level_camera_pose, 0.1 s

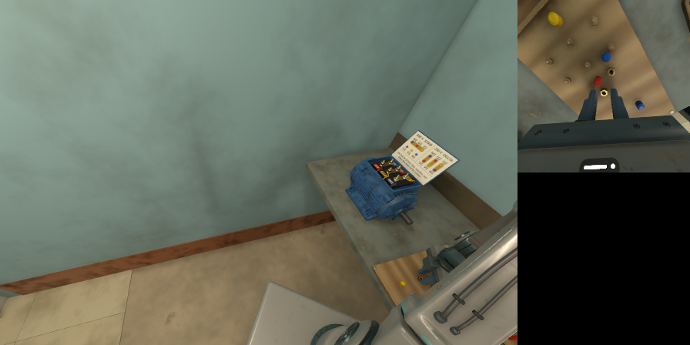R 548 723 208, -1 100 0, -29 -1 -96, 22. Base. Camera 748, 0 73 69, 100 0 0
R637681302499600500471499404022 B500500500

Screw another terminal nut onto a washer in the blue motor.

R637683302500600500470500405022
